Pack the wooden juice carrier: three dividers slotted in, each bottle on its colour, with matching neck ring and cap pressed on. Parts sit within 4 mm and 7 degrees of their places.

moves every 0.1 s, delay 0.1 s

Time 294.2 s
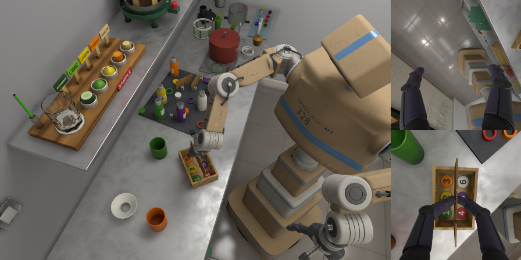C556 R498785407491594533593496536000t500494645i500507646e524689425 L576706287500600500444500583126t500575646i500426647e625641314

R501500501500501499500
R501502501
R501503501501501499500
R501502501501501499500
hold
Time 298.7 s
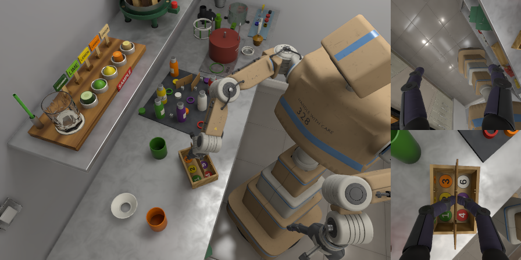C556 R498789408492594534593495535000t500494645i500507646e526693423 L576706287500600500444500583126t500575646i500426647e625641314

R501501502
hold
hold
R501506502501500501500
R502513501
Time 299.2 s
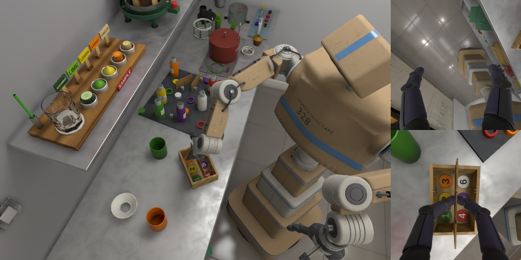C556 R498790407492593535594495535000t500494645i500507646e527695422 L576706287500600500444500583126t500575646i500426647e625641314

R502519501
R501521502
R501518503
R501514503
hold
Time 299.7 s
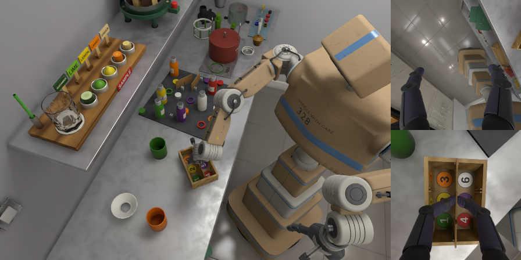C556 R498800407492593536594495535000t500494645i500507646e530703419 L576706287500600500444500583126t500575646i500426647e625641314

R501502502
R501502502
hold
Rt500516492i500474485
Rt500505498i500490496
Rt500499500i500501500
Rt500497500i500503500
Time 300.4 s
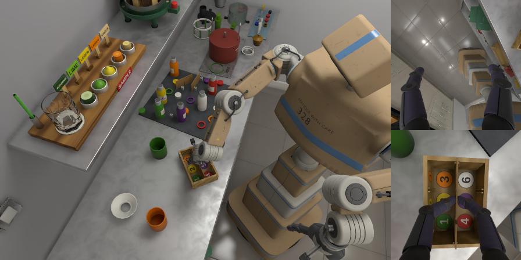C556 R498800407491593536594495535000t500493645i500508646e530704419 L576706287500600500444500583126t500575646i500426647e625641314

Rt500495500i500504500
Rt500490501i500508500
Ri500508500
Rt500495501i500505501
R502497502i500502500
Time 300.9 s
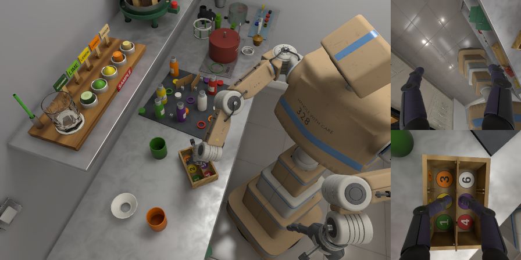C556 R498801407491593536594495535017t500483646i500517646e530704419 L576706287500600500444500583126t500575646i500426647e625641314

R502491502
R501482502
R500469504
R500457507500501500500
R498451511
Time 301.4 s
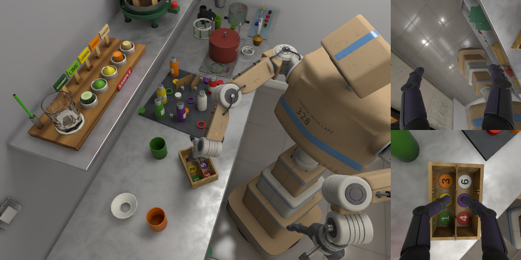C556 R497788408491593535594496535018t500483646i500517646e526693423 L575706287500600500444500583126t500575646i500426647e625641314

R496451516501502500500
R494457523501503499500e495464516
R491462530500504499500
R489469537500505500500
R487476542500506500500
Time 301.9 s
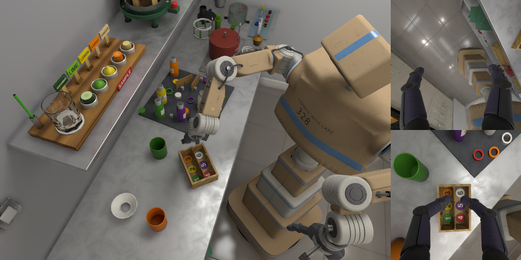C556 R493768419493593536595496530018t500483646i500517646e522677433 L576706287500600500444500583126t500575646i500426647e625641314

R487484546500507500500
R488491549500508500500
R489497552500509500500
R490502554500510501500
R492506553500511501500
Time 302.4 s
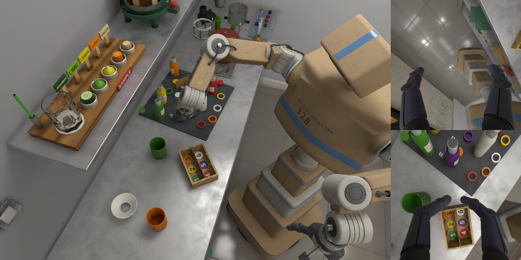C556 R486763448498594535599497514018t500483646i500517646e516672460 L575706287500600500444500583126t500575646i500426647e625641314

R494509552501511501500e498506529
R496511551501511501500e499510529
R497513552500511501500
R500515551500511501500
R502515551500511501500
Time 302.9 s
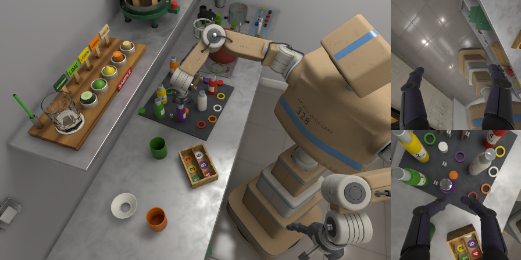C556 R483770474504594535600497495018t500483646i500517646e516676476 L575706287500600500444500583126t500575646i500426647e625641314

R503516551500511501500
R505516550500511501500e506518528
R507516550500511501500e507520527
R509516551500510501500e509521527
R510515549501509502500e510520524
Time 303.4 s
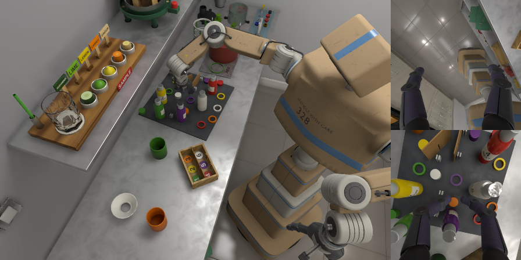C556 R485780504511594533596498473018t500483646i500517646e521686496 L575706287500600500444500583126t500575646i500426647e625641314

R512515550501509502500e511518522
R513516550500508501500e511518518
R514515548500507501500e510518516
R516514546500506501500e510514514
R516513542500505501500e508514511
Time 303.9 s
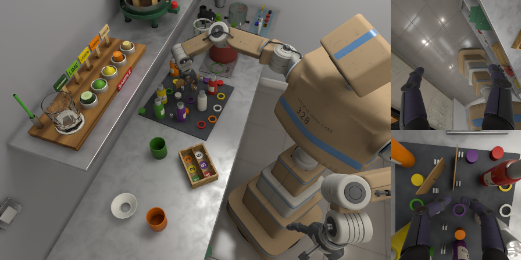C556 R492790531515594531591499459018t500483646i500517646e527695507 L575706287500600500444500583126t500575646i500426647e625642314

R512508530501504501500
R508504518
R504501507
R503499502
hold
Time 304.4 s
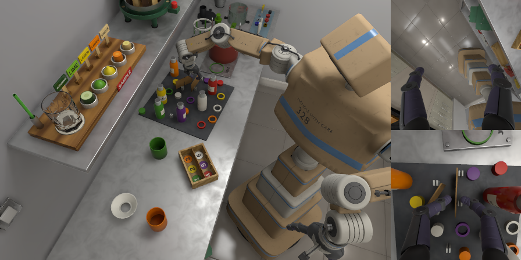C556 R495793541516594531589500455018t500483646i500517646e529698509 L575706287500600500444500583126t500575646i500426647e625642314

hold
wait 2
R502498498
R502497497
hold
R503498499
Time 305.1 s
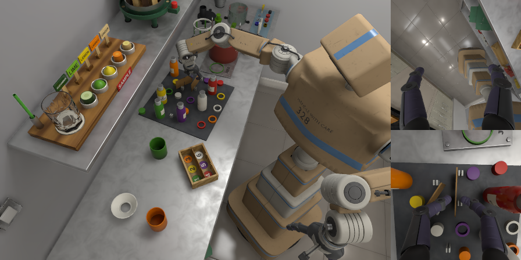C556 R495793540515594531589500455018t500483646i500517646e529698510 L575706287500600500444500583126t500575646i500426647e625642314

hold
hold
R502503499
R502511499
R501514500
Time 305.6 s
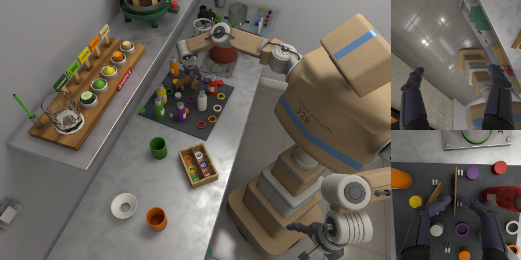C556 R496794540515594531589500455018t500483646i500517646e529698509 L575706287500600500444500583126t500575646i500426647e625642314

R502512500499501500500
R502507499
hold
hold
Rt500503500i500498500
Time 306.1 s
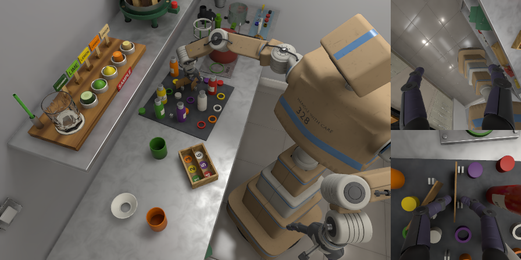C556 R496800540516594530589499455018t500483646i500517646e528702506 L575706287500600500444500583126t500575646i500426647e625642314

Rt500505500i500496500
Rt500505500
Rt500505500i500496500
Rt500505500i500496500
Rt500505500i500496500
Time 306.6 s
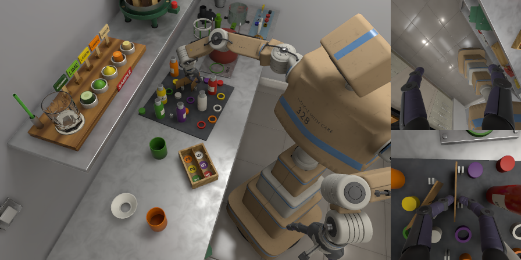C556 R496800540516594530589499455005t500490646i500512646e528702507 L575706287500600500444500583126t500575646i500426647e625642314

Rt500505500i500496500
Rt500504500i500496500
Rt500502499i500497499
Rt500510494i500484492
Rt500519488i500472483
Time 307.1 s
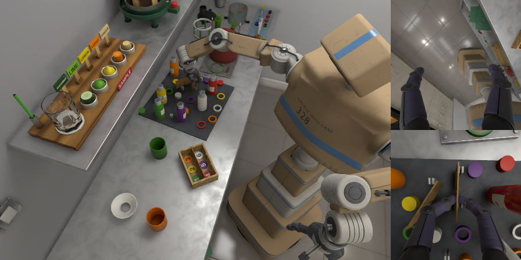C556 R496800540516594530589499455000t500494646i500509646e528702507 L575706287500600500444500583126t500575646i500426647e625642314

Rt500523486i500467479
Rt500521487
R502494500
R502489499
R501483497500499500500
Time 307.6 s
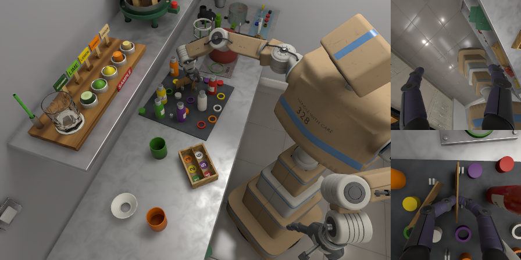C556 R496798540516594530589500455000t500495645i500508646e528701507 L575706287500600500444500583126t500575646i500426647e625642314

R501478496500498500500
R499477487500494500500
R496479475500488500500
R493479466500484500500
R493479463500482500500
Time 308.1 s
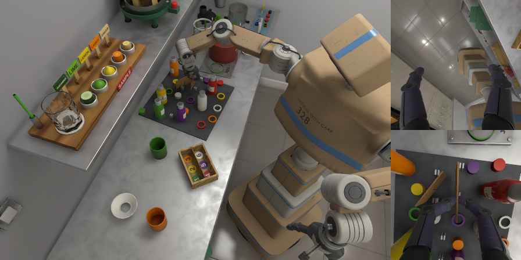C556 R493787530510594532595500470000t500495645i500508646e531695512 L575706287500600500444500583126t500575646i500426647e625642314

R494478461500482499500
R494478460500482499500
R494479460500481500500
R496478461500481500500
R498478462500482499500
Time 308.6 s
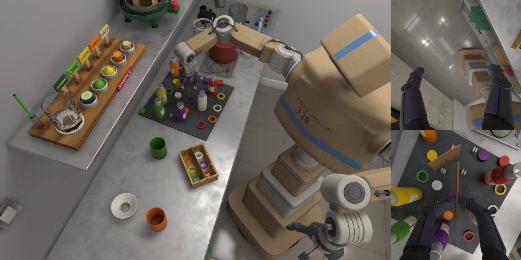C556 R489777511499594534600500502000t500495645i500508645e531691511 L575706287500600500444500583126t500575646i500426647e625642314

R498478462500482499500
R499479462500482499500
R500479463500482499500
R500478462500481499500
R501478461500481499500
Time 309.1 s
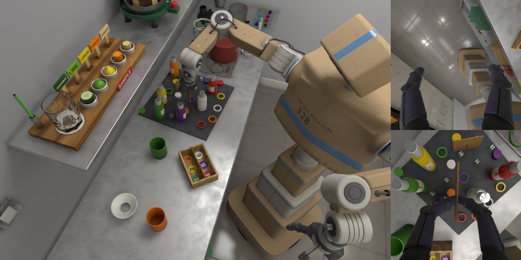C556 R487766490489594533593499536000t500495645i500508645e526681504 L575706287500600500444500583126t500575646i500426647e625642314

R502479462499482500500
R503479463499482500500
R504478463500481499500
R505479462500482499500
R505479461500481500500e499475476
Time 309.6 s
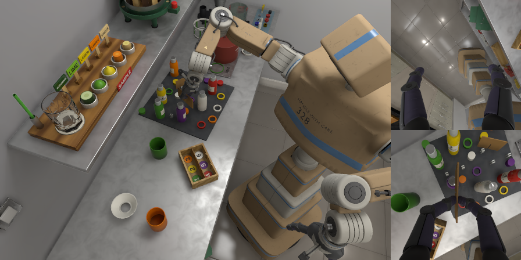C556 R487755469479594527575498567000t500495645i500508645e523671495 L575706287500600500444500583126t500575646i500426647e625642314

R506479463500481500500e501474476
R507478463500482499500e502478479
R508478463500482499500
R509478463500481500500
R509478462500481500500
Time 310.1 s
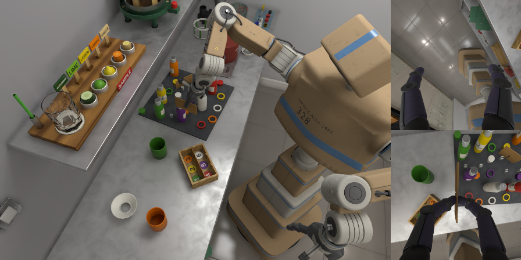C556 R489744449471594519547497588000t500495645i500508645e524659483 L575706287500600500444500583126t500575646i500426647e625641314

R510479463500481499500e507480479
R511479463499481500500e510478479
R512479464500482500500
R513480464500482500500
R513484464500481500500
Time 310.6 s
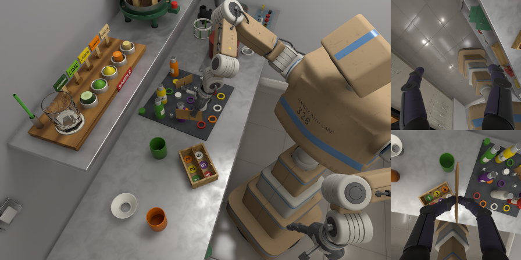C556 R494734428466594508513496599000t500495645i500508645e528649472 L576706287500600500444500583126t500575646i500426647e625641314

R514490465500482499500
R514499466500483499500
R513509469499484500500
R512522473499486500500
R512534476500487500500
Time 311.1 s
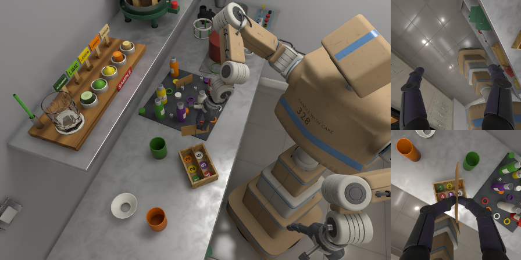C556 R502736408466594496479496598000t500495645i500508645e528648460 L576706287500600500444500583126t500575646i500426647e625641314

R510543481500490500500
R508549486499492500500
R506550491499494500500e482540484
R505552494499496500500e482546486
R503550497499498501500e486543488
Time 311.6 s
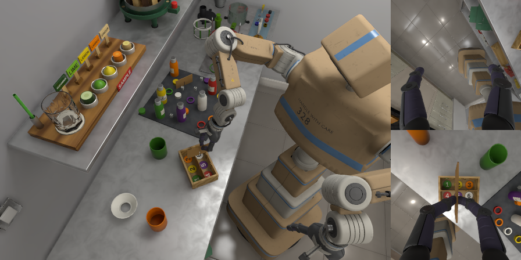C556 R505760400467594492466496594000t500495645i500508645e521661450 L576706287500600500444500583126t500575646i500426647e625641314

R502548499
R502538500
R502524501500500500500e495525499
R502511501e496519502
R501504501
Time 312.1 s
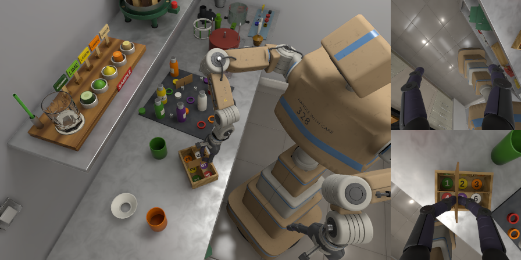C556 R506780399467594491464496593000t500495645i500508645e516681446 L575706287500600500444500583126t500575646i500426647e625641314

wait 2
R501498501
Rt500520488i500467478
hold
R500498502
hold
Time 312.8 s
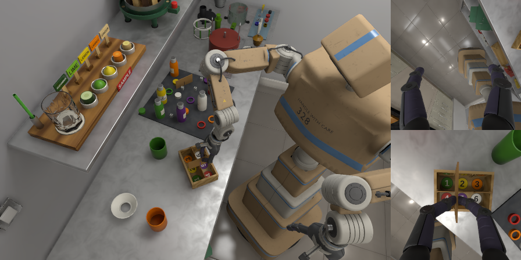C556 R505781400467594491464496593000t500495645i500508645e516682446 L575706287500600500444500583126t500575646i500426647e625641314

hold
R502499501
R502496501 L502497501e497498502
R501491501e498500503 L502491501e498492502
R501483500e497497506 L502484502e497486502
R501478501e498491505 L502478502e495483503
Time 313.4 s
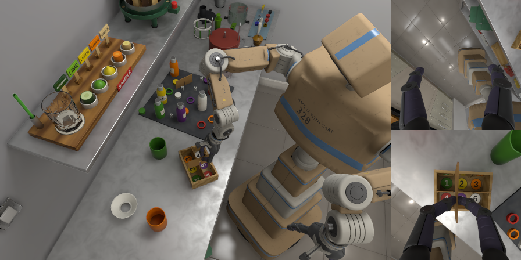C556 R505778400467594491464496593000t500495645i500508645e515681448 L575703287500600500444500583126t500575646i500426647e626637315

R501473501e499486505 L502473501e490484505
R501473501e499485503 L502474501e491483504
R501475500e499484502 L502477501e493483502
R501478500e499485501 L503479501e495482501
R502478500e499485501 L502479501e495482501
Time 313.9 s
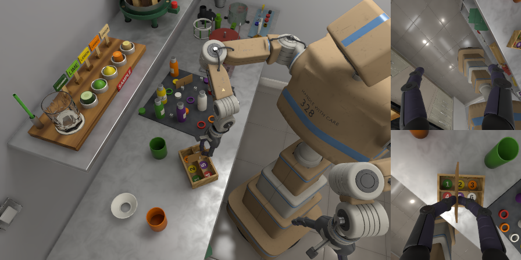C556 R505765400467594491464496593000t500495645i500508645e515672450 L575690287500600500444500583126t500575646i500426647e624626316

R502476501e499484502 L502477501e496481501
R502476501e499485502 L502477501e496481501
R501477501e500485502 L503478502e496481501
R501478500e500486501 L503479502e497481501
R501482500e500490501 L502483501e502479499
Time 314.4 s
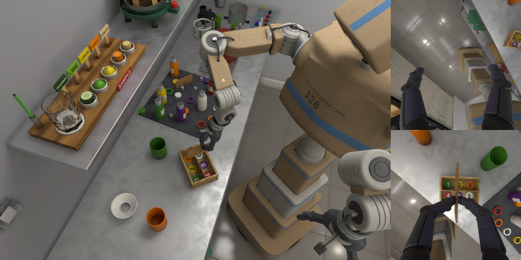C556 R505753400467594491464496593000t500495645i500508645e515664451 L575678287500600500444500583126t500575646i500426647e624614316

R501488500e500496501 L502489501e502484497
Re500501500 L503496501
hold
hold
hold
